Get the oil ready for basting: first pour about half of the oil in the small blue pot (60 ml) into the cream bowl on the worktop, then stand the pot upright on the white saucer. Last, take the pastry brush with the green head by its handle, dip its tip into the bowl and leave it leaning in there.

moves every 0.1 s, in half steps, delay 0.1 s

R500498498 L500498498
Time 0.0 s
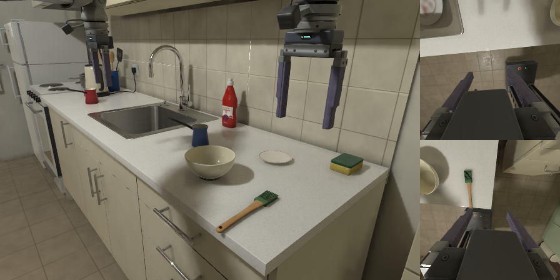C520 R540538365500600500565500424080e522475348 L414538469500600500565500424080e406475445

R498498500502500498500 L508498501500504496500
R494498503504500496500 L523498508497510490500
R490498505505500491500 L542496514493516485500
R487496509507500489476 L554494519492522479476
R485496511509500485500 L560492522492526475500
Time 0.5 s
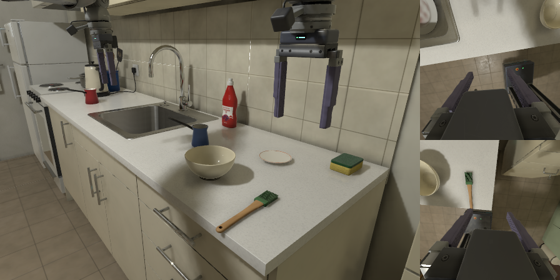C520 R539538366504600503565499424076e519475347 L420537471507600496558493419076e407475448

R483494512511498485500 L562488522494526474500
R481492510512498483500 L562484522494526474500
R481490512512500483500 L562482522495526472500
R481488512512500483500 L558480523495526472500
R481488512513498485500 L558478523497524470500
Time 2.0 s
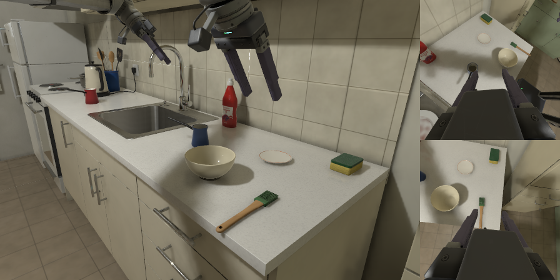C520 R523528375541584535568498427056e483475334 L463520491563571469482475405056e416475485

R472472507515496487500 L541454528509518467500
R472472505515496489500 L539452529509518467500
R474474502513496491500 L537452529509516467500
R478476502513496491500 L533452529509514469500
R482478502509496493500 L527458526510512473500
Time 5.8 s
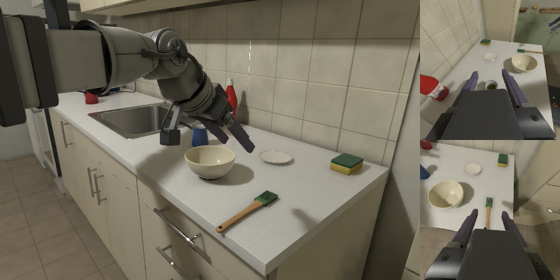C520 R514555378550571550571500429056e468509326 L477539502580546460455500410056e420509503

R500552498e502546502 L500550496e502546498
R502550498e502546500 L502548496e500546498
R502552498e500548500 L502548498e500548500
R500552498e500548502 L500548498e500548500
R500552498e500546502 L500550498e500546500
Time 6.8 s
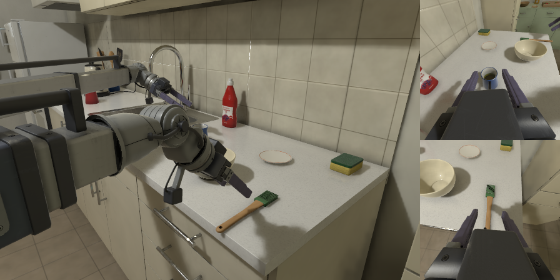C520 R514579378550571550571500429056e468534326 L477564502580546460455500410056e420534503

R500524498e498530498 L500522498e498530500
R500510498e500514500 L500508498e500514500
Re500502500 Le500502500
hold
hold
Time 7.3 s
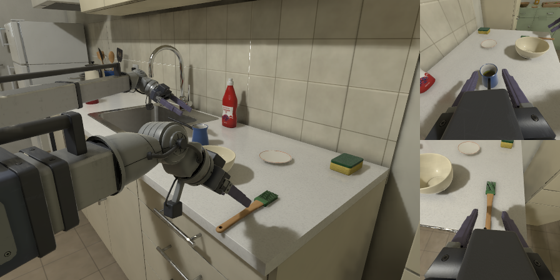C520 R514584377551570551571500429056e468540325 L477568502580544460456500410056e419540503

hold
L506510497503500506500
L510524497507502511500
L514538497510504519500
L512546497512502523500
L508546499512502523500
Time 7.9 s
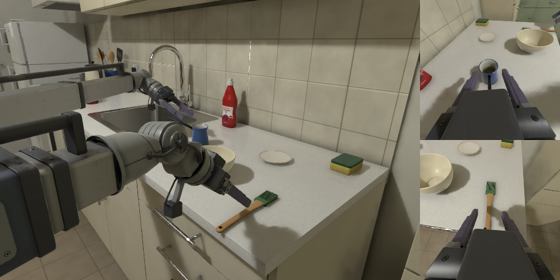C520 R514584377551570551571500429056e468540325 L479574502575554461454500411056e423540502

L502540500512502521500
L498532500510500517500
L498522498507500513500
L500512498
hold
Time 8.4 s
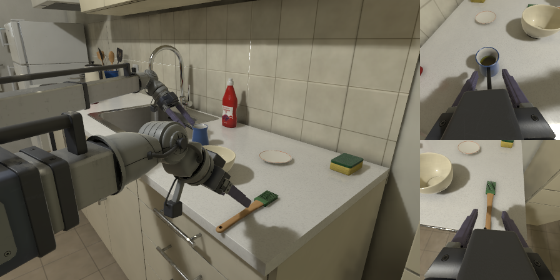C520 R514584377550570551571500429056e468540325 L479583502565568466453500411056e429540500

hold
hold
L500496498500500500460
L500496498500500500460
L500496498500500500460
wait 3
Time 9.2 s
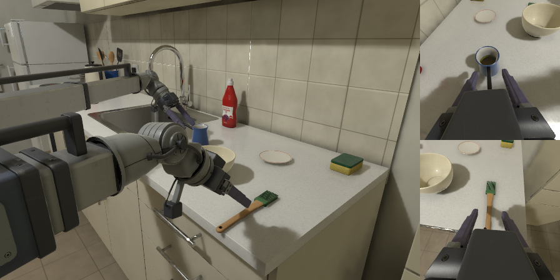C520 R514584377551570551571500429056e468540325 L479583502565568466453500412056e430540500

hold
hold
L500498500500500500460
L500498500500500500460
L500496498500500500464
hold
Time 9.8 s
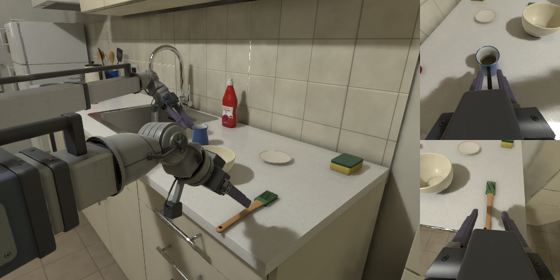C520 R514584377551570551571500429056e468540325 L479583502565568466453500412026e430540500

hold
L500498498
hold
hold
R500496498 L500494498
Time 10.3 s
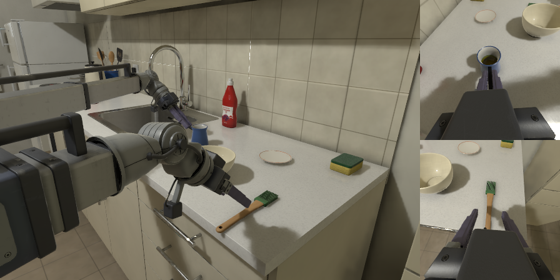C520 R514584377551570551571500429056e468540325 L479583502565568466453500411009e430540500

R500488498e502488500 L500488498e500488498
R500476498e502478500 L500476498e500478498
R502462498e500466500 L502460498e500466500
R500452498e500458500 L500448498e498458500
R500444498e498452498 L500438498e494452501
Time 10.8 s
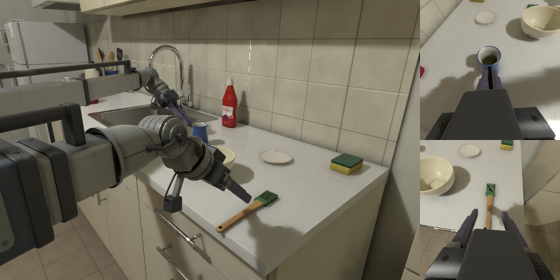C520 R514580378551570551571500429056e468536325 L479579502565568466453500412009e430536500

R500438498e495452494 L498434498e492452503
R500438498e496452496 L500436498e494452503
R500442498e498454496 L500438498e496454500
R500444498e500454498 L500440498e498454500
R500446498e500452500 L500442496e498452498
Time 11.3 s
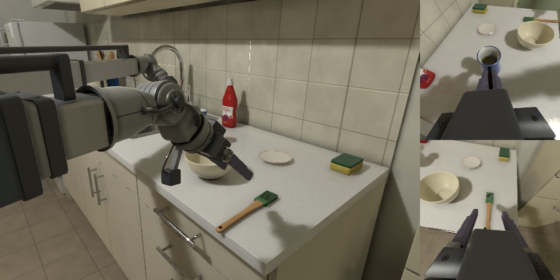C520 R514567378551568552571500429056e467524324 L479566502566567465453500412009e429524500

R500442496e500452498 L500440496e498452498
R500444496e500454498 L500442498e498454500
R500446498e500452500 L500442498e498452500
R500446498e500452500 L500442498e498452500
R500444498e500452500 L500440498e498452500
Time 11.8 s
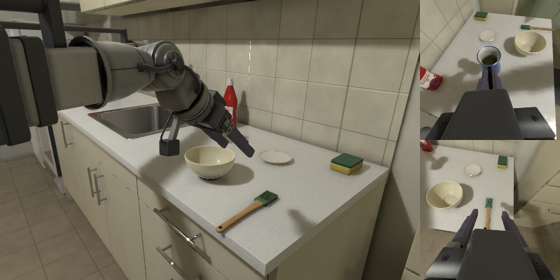C520 R514554378551568552571500429056e467511324 L479554502566567465453500412009e429511500

R500444496e500452498 L500442498e498452500
R500444498e500454498 L500440496e496454500
R500444498e500452500 L500440496e498452500
R500446498e500454500 L500444498e498454500
R500454498e502454504 L500452498e502454498
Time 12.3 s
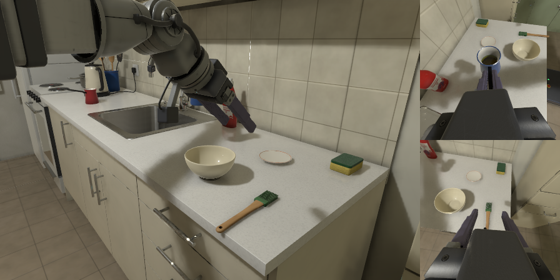C520 R514542378551568552571500429056e467499324 L479541502566567465453500412009e429499500

R500464498e504460504 L500462498e504460498
R502480496e502478502 L500476498e502478498
L500488498
R500498498
hold
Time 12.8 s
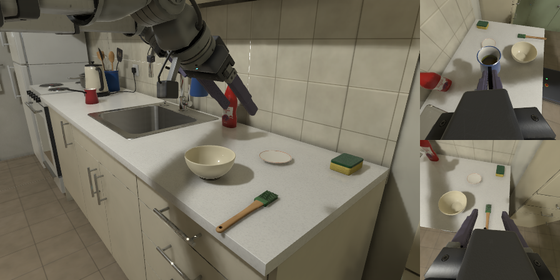C520 R514535377550570551571500429056e468491325 L479534502565568466453500412009e430491500

hold
hold
L512496479
L526498459
L540502436502500504500
